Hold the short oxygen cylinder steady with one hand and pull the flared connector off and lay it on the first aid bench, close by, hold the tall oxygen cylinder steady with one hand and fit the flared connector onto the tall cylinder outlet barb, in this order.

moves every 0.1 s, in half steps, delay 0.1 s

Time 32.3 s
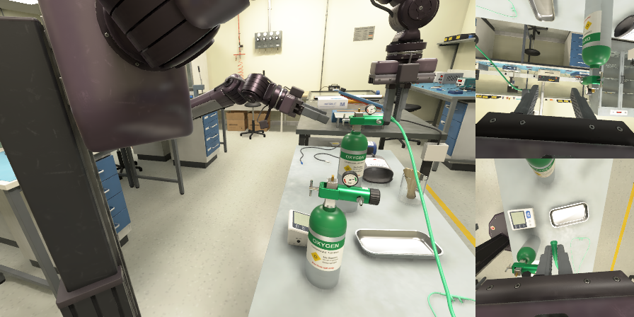C522 R587535384500600500597500476009e546452323 L560538412589539478524500597056e438542469

hold
hold
hold
B502501500
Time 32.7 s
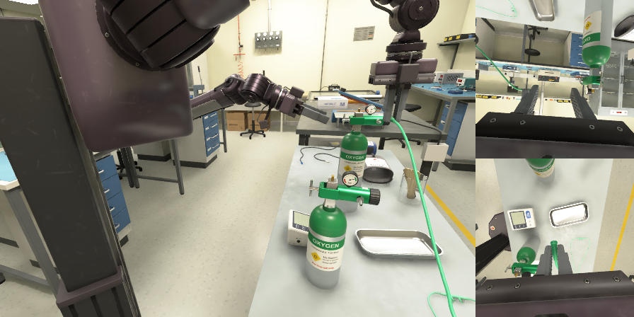C522 R587536384500600500597500476009e546452323 L560538412589539478524500597056e438542469

B508506500
B519512499
B529519499
B535523499
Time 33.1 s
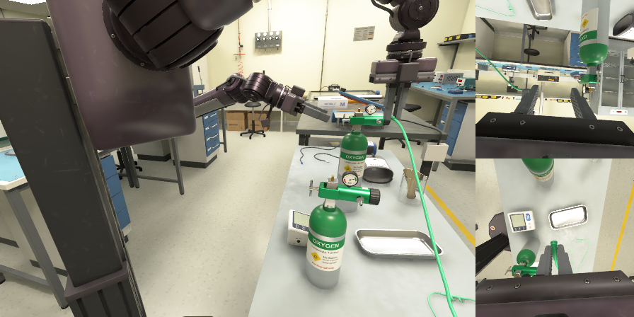C522 R590535388501600500597500476009e548452327 L563538416590539478524499597056e441542473

B537525500
B536524500
B531520499
B522514499
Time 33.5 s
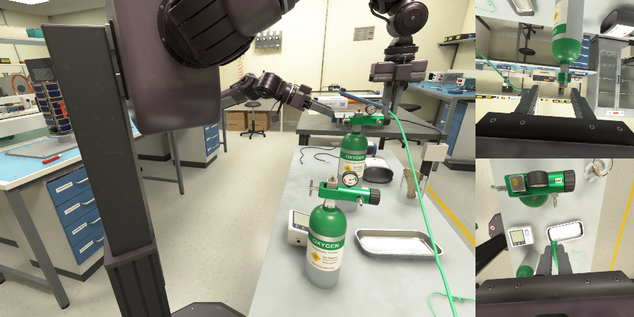C522 R600536407500600499597500476009e557452344 L573539436589539478524500597056e450542490

B511507500
hold
hold
R497500495
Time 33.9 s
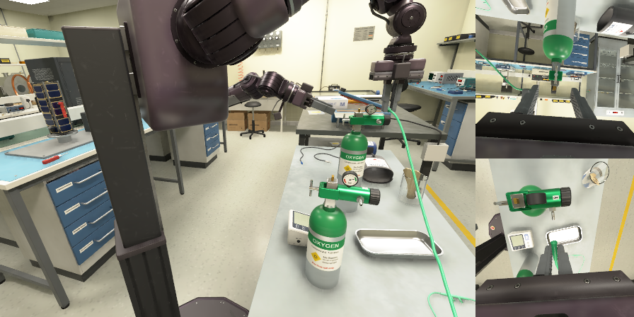C522 R602535410500600500597500476009e560452349 L575538439589539478524500597056e453542496

hold
hold
hold
hold
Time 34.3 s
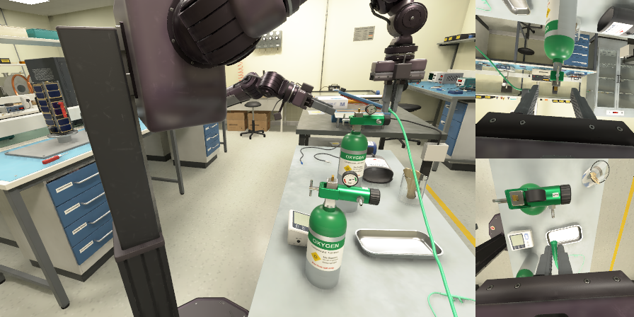C522 R602536410500600500597500476009e560452349 L575538439589539478524500597056e453542496

hold
hold
hold
hold
